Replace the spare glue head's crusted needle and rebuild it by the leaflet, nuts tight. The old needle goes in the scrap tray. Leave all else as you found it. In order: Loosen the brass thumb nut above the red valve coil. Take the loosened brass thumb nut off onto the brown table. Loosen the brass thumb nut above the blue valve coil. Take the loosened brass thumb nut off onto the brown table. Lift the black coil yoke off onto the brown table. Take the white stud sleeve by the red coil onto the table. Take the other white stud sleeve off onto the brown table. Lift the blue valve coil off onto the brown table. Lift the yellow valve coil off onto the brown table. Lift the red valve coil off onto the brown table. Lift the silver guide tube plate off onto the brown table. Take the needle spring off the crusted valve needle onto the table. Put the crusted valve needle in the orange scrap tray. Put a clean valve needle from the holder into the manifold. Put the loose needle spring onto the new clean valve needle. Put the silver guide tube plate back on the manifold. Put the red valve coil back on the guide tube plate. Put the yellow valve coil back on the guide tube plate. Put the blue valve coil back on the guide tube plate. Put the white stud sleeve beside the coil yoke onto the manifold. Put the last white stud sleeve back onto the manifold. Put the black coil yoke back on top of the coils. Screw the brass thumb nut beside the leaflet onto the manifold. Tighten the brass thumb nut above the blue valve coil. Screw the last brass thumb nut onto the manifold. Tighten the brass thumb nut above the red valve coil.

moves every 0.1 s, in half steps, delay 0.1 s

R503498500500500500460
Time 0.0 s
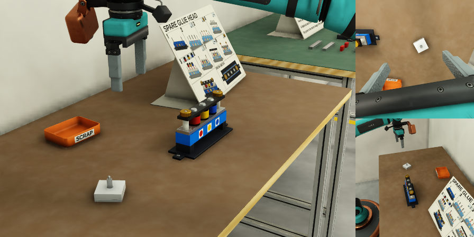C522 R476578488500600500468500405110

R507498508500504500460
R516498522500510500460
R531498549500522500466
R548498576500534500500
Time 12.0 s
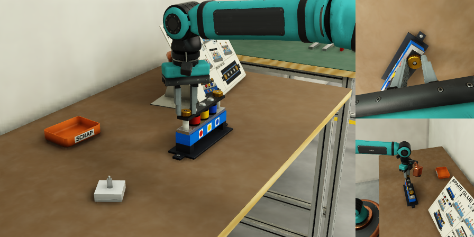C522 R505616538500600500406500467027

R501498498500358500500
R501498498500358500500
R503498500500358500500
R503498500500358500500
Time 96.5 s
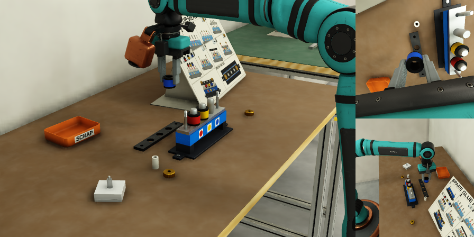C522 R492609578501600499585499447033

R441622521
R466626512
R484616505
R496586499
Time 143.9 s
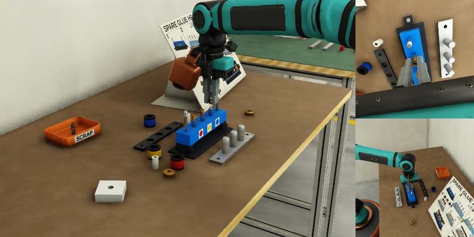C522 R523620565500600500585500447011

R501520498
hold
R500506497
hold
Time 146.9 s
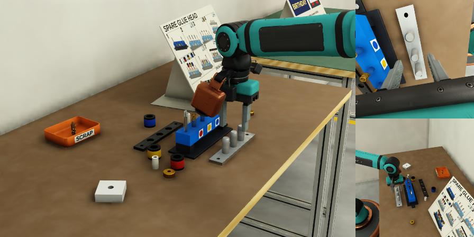C522 R537630543500600500584500446052

R501564498
R502558497
R502540497
R501524498
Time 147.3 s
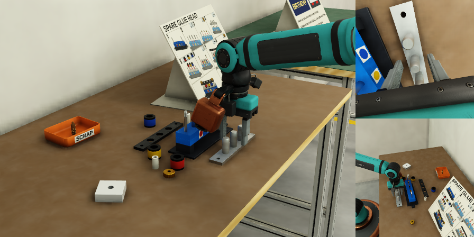C522 R537640543500600500584500446052

hold
R501502498
hold
R501498498500500500460
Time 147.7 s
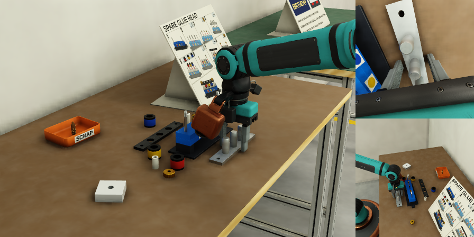C522 R537643543500600500584500446052

R501498498500500500460
R501498498500500500460
R501498498500500500490
R501498498500500500490
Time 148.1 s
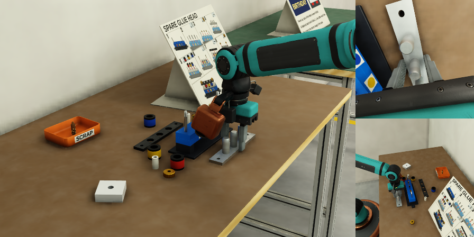C522 R537643543500600500584500446038

R501498498500500500490
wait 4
R501482498
R501460498
R500426500
R496396502
R491376506
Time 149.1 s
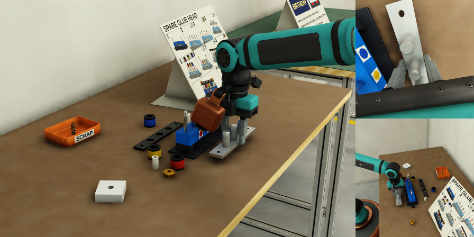C522 R537636543500600500584500446038

R482370511
R466380522
R447398533500498500500
R424432548
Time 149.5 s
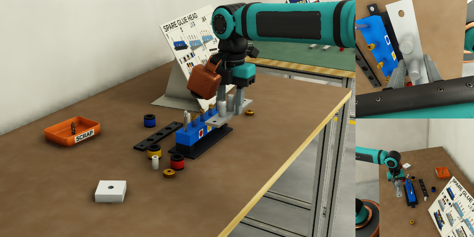C522 R532614546500600500584500446038

R410466555
R420496550
R442508536
R468508519
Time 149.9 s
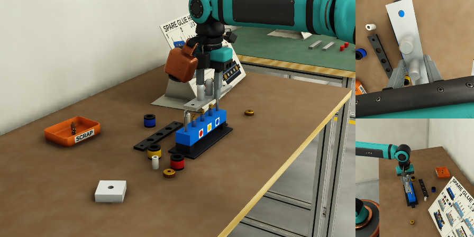C522 R519611554501600500584499446038

hold
hold
hold
hold
R501504498
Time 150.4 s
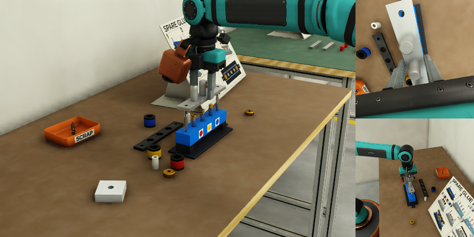C522 R517612556500600500584500446038

R502516497
R502532497
R502544497
R501558498
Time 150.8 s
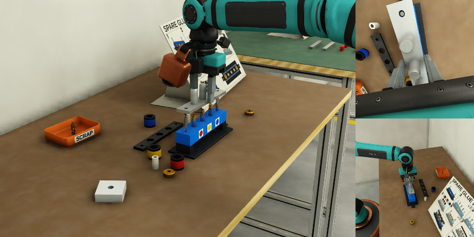C522 R517615555500600500584500446038

R501564498500498500500
R501558498
R502544497
R502524497
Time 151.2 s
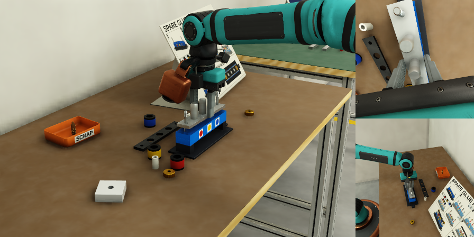C522 R517625556500600500584500446038

hold
hold
hold
R502500497499498502514
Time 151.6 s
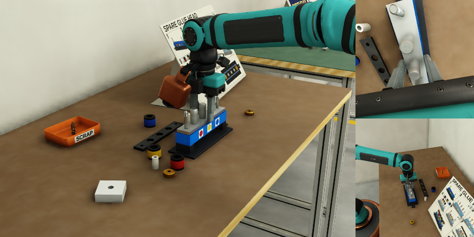C522 R517628556500600501584500446038

hold
R501500498
R500498497500500500500
R500494497
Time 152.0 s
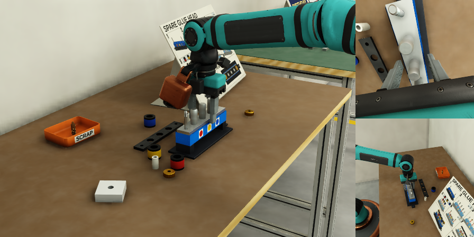C522 R517628555500600500585500447052

R500478497
R501454498
R501426498
R501406496
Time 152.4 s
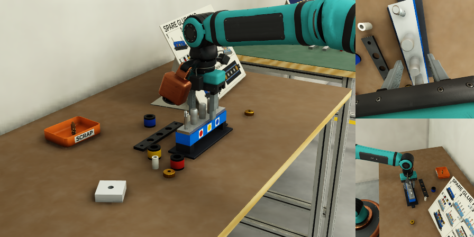C522 R517624555500600500585500447052

R495416484
R488438466
R472466431
R459482401500500500496
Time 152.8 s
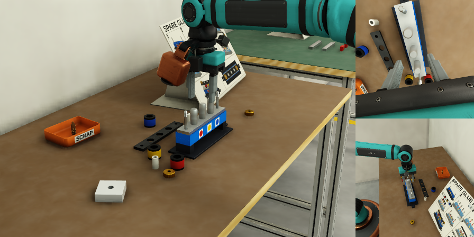C522 R516612553500600500585500447052

R448492377
R445502370
R446524373
R451548383
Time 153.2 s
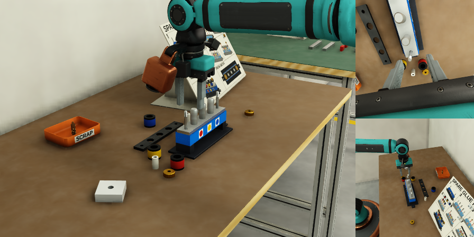C522 R506611531500600501585500447048

R460582404
R472602428
R483602457
R493582477
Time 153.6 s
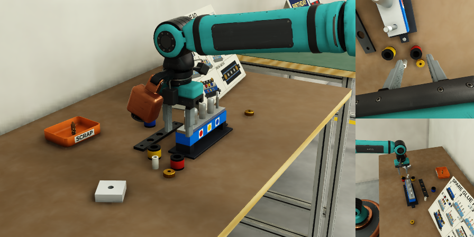C522 R500626518500600501585500447048

R499548492
R502522497
hold
hold
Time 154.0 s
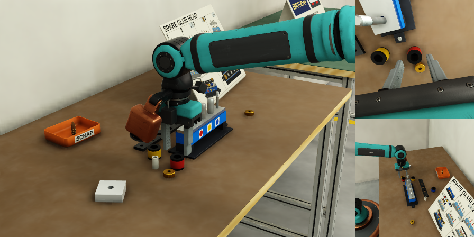C522 R500632517500600500585500447048

hold
R501510498
R503522500
R503536500
R502540501
